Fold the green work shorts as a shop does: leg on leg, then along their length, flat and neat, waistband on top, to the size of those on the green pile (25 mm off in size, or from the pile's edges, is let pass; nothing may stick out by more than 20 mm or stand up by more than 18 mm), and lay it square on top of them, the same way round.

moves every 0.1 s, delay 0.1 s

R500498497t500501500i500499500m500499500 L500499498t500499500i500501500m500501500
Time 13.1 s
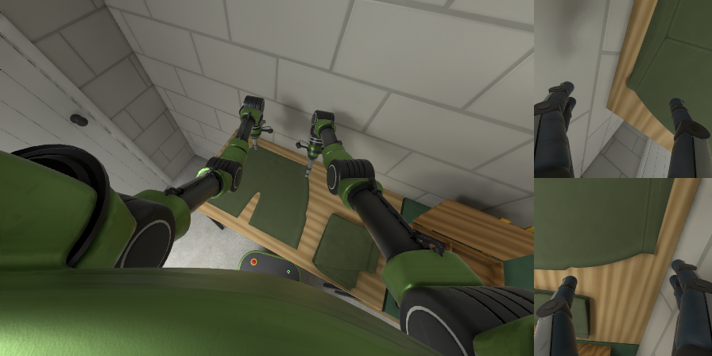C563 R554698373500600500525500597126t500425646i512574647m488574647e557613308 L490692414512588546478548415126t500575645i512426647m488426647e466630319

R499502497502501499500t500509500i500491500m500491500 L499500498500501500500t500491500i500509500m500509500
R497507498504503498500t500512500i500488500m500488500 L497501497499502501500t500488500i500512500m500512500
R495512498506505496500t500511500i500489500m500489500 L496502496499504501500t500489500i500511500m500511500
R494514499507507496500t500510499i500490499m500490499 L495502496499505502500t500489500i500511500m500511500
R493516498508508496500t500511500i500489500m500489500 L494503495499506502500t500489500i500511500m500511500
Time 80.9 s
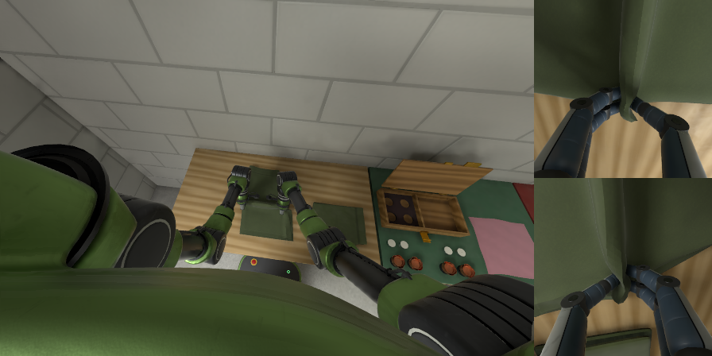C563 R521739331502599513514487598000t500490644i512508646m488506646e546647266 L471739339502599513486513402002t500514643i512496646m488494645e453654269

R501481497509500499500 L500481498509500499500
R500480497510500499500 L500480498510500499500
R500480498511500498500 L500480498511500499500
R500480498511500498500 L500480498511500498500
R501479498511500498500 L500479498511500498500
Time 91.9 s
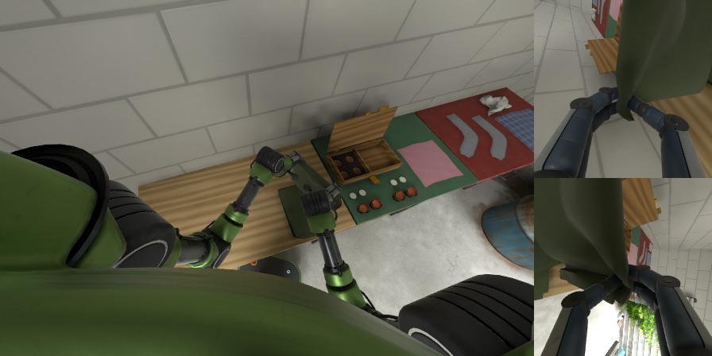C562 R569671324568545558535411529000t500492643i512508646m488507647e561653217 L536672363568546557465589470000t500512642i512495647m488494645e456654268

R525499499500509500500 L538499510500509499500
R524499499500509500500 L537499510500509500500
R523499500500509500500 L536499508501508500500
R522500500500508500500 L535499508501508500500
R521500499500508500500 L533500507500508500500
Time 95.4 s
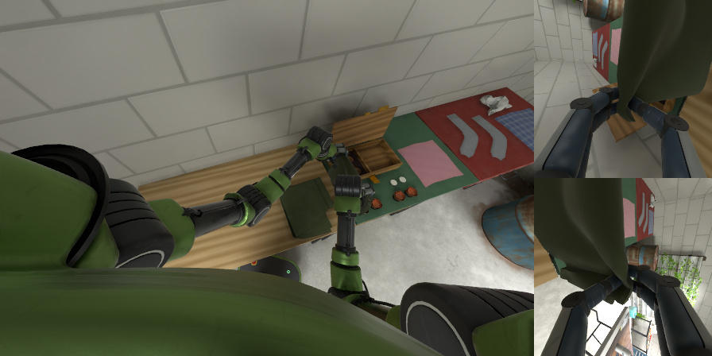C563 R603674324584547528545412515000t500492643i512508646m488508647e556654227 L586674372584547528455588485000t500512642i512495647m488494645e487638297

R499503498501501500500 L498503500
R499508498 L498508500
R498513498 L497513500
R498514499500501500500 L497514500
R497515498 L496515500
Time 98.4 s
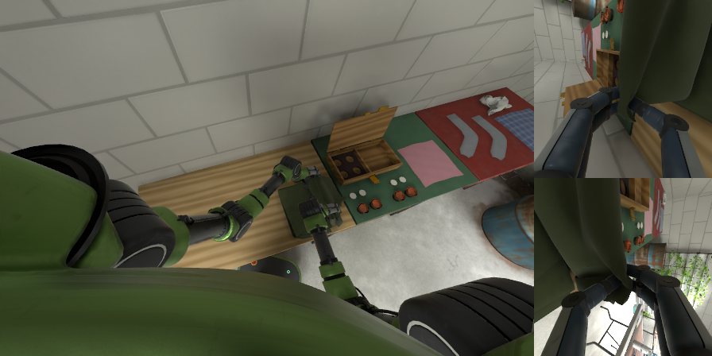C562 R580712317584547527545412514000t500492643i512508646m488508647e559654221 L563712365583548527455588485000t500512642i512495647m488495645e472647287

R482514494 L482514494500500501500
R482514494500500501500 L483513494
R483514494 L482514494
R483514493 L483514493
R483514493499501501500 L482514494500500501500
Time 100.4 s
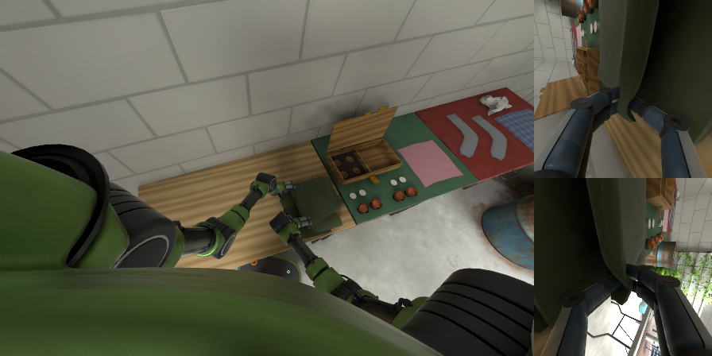C562 R551733307582551526549414516000t500492643i512508646m488508647e558655229 L535732355581552527451586484000t500512642i512495647m488495645e459653275

R488503495500500501500 L488503495
R489502495500500501500 L488503496
R489502496 L489502496500500501500
R489502496 L490501496
R490501496 L490501496
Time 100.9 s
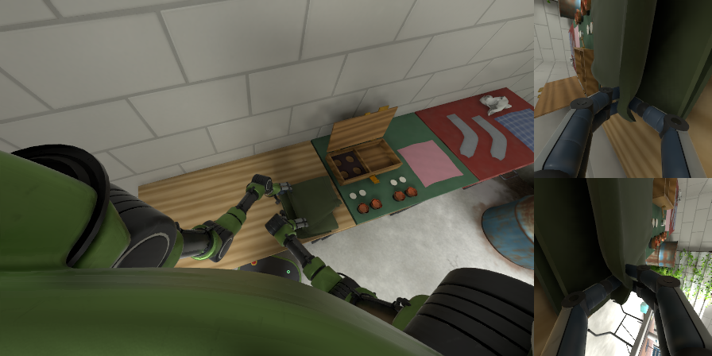C562 R546734306581552526550415515000t500492643i512508646m488508647e557655231 L530734354581552526450585484000t500512642i512495647m488495645e457653273

R491501496500500501500 L491501496
R494500497 L494500498
R497500498 L497499499
hold
hold
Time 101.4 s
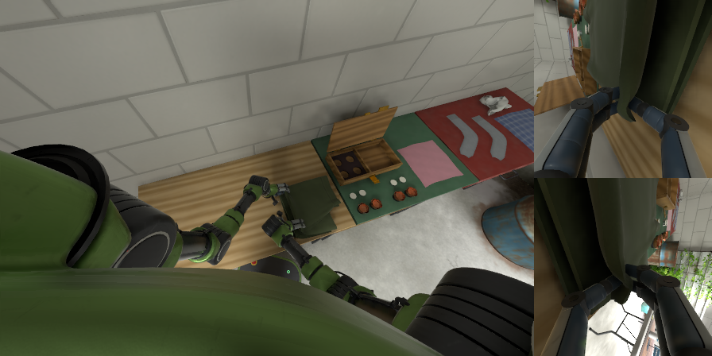C562 R543735305581553526550415516000t500492643i512508646m488508647e556655232 L527735353581553526450585484000t500512642i512495647m488495645e456654271

R499500498499500500500 L498500499
R497500497 L497500499500499501500
R496500497499499501500 L495501498
R494500497 L495501498
R494501496500500502500 L494501497500500501500
R493501496 L493501497499500502500
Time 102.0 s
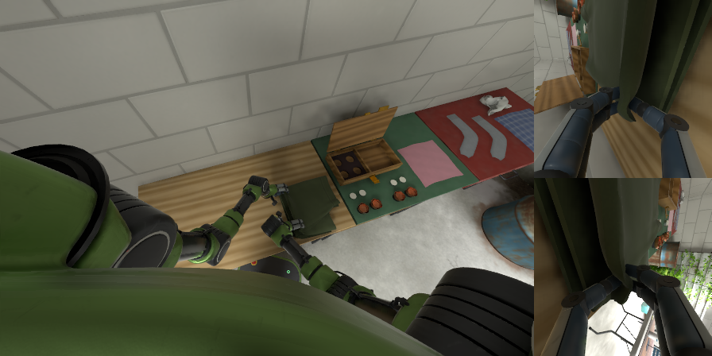C562 R542735304580554526551416517000t500492643i512508646m488508647e556655232 L526735353580554527449584483000t500512642i512495647m488495645e456654270

R494502496499501502500 L493501497
R494501497 L493501497
R495501497 L494501497500500501500
R495501497500500501500
L497500499500500501500
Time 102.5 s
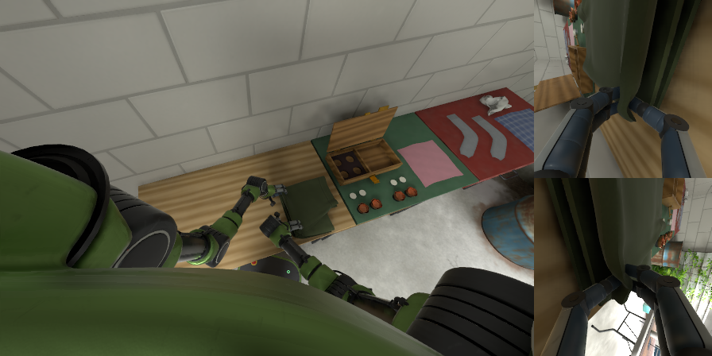C562 R539736303579555525553417518000t500492643i512508646m488508647e555655232 L523736352579555526448583482000t500512642i512495647m488495645e455654269

hold
hold
hold
R500499499t500526484m500475486 L500499500501501501500t500475486i500525485m500521488
Rt500517490i500484491m500484490 Lt500483492i500516491m500513493
R500498498t500499499i500501498m500501497 Lt500499500i500497498m500496499
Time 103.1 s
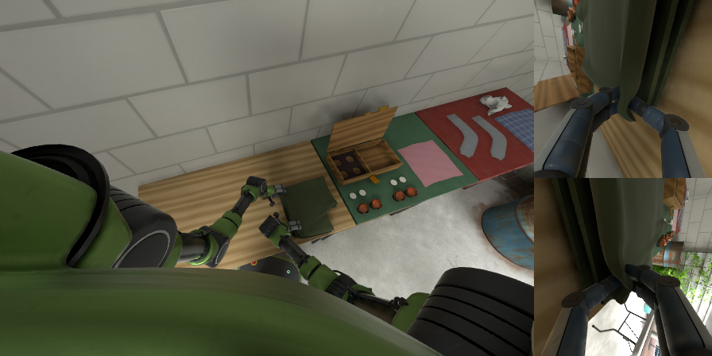C562 R539736303579556526553417518000t500492643i512508646m488508647e555655233 L523736351579556526447583483000t500512642i512495647m488495645e455654269

Rt500486503i500513500m500513500 L500498499t500510503i500484500m500484501
R500498499500500501500t500484503i500514500m500515500 Lt500513503i500482500m500483501
Rt500484503i500514501m500515501 L501498499t500514503i500482500m500484501
R501498500t500492501i500507500m500507500 L501498499t500509502i500492500m500493501
Rt500498500i500502500m500502500 Lt500508502i500498500m500498500
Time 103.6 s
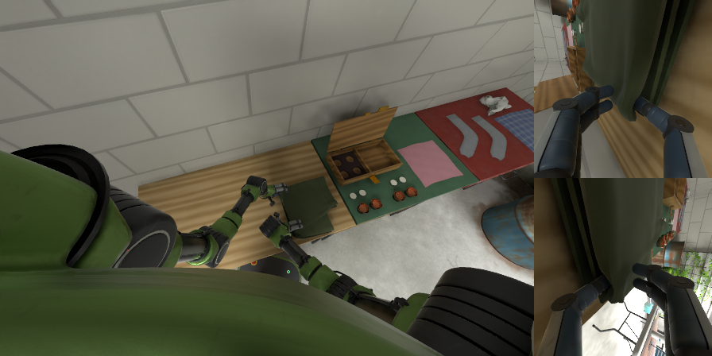C562 R539735303578557526554418518029t500477645i512523646m488523646e556655232 L523735352579556526446583483027t500521645i512477646m488477646e455654269

R501498499t500499500i500499500m500499500 L500499499500500501500m500501500
Lt500506501
R500498500 L500499499m500501500
R500498500500500501500t500501500 Lm500501500
hold
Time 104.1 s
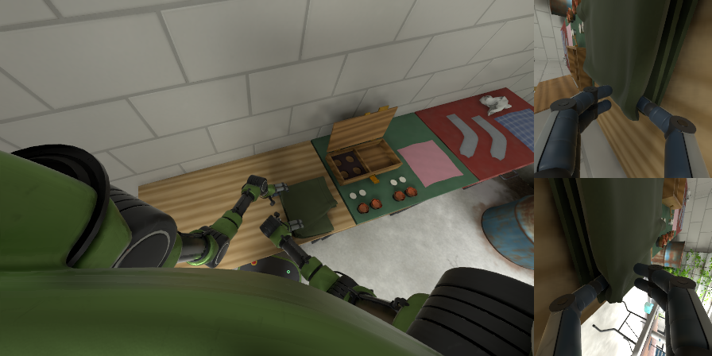C562 R539735303578557525554418518030t500475645i512523646m488523646e556655232 L523735352578557526446582483030t500524645i512477646m488477647e455654269

L500500498499500501500
R501499499
L500500499
L500500499t500503501
R500499499
Lt500502501
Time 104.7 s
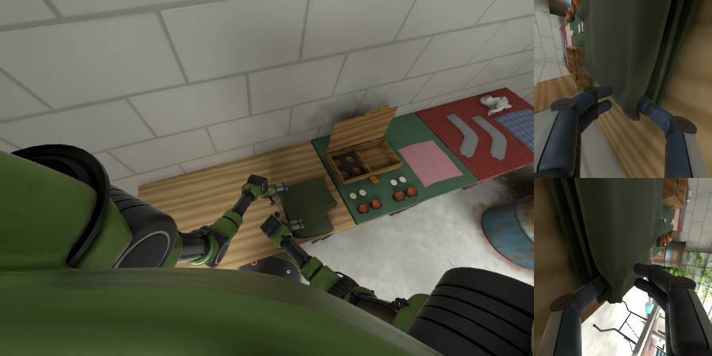C562 R539734303578557525555418518029t500476645i512523646m488523646e557655231 L523734352578558525445582483031t500525646i512477646m488477646e455654269

hold
hold
Lt500501500
hold
R499500500
hold
Lt500501500
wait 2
R498499498 L498499498
R496499497 L496499497
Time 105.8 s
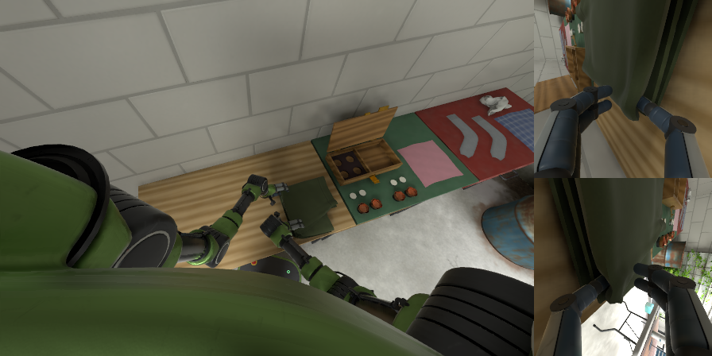C562 R539735303578557525555418518029t500476645i512523646m488523646e557655231 L523734352578558525445582483030t500524645i512477646m488477646e455654269

R493499497 L494499497
R492500497 L493500497t500501501
R491500496 L491500496
R491500496 L490500496
R490499496 L489499495t500499500
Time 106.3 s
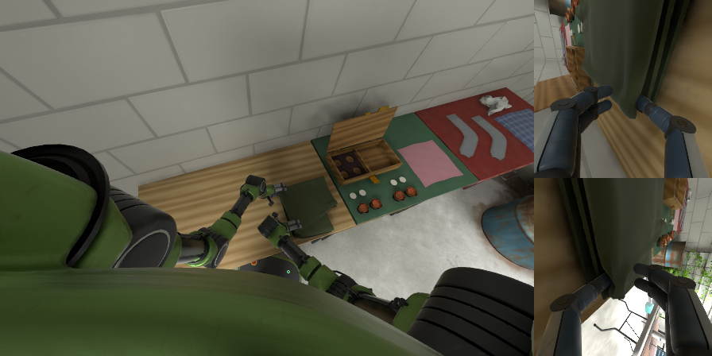C562 R536734302578557525555418518029t500476645i512523646m488523646e556655232 L521734351578558525445582482030t500525646i512477646m488477646e454654267

R489499496 L489499496
R488499496 L489498496
R488499495 L488499495
R487499495 L488499495
R487499495 L487498495
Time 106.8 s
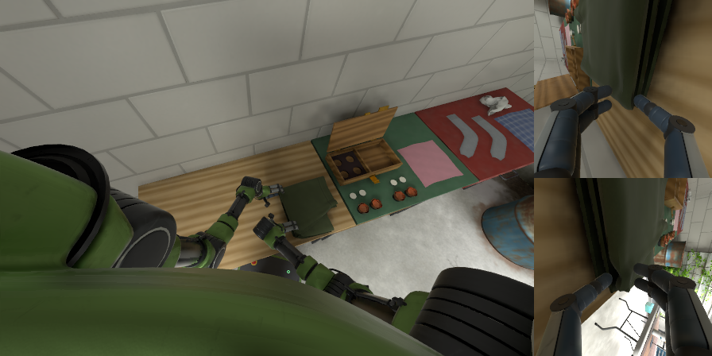C562 R532734301578557526555418518029t500476645i512523646m488523646e554654234 L516734349578558525445582483030t500524646i512477646m488477646e452654264

R487499495500498500500 L487497496500501500500
R487498494500497500500 L487497496500503500500
R488497493500496500500 L486497498500503500500
R488496493500496500500 L486496500500504499500
R490495492500496500500 L486495502500504499500
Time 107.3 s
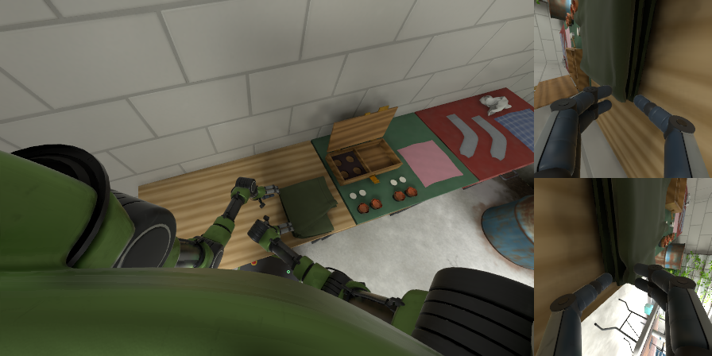C562 R526734299577557528554418519029t500476645i512523646m488523646e553654235 L510733348578558523445582484030t500524646i512477646m488477646e451655262

R490494492500496500500 L486495503501504500500
R491494492500496500500 L487494503500503500500
R491494492500496500500 L487494503500503500500
R492494492500497500500 L488494504500503500500
R493494492500497500500 L489495503
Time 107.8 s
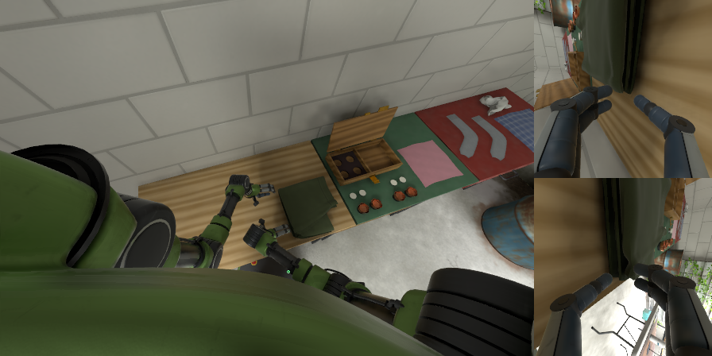C562 R521732296575557532553418523029t500476645i512523646m488523646e553654234 L504731349580557519445582487030t500524646i512477646m488477646e451655262

R493495493 L491495503500502500500
R495496494500498500500 L493495502500502500500
R497497496 L495497502
L498498500
R500499499
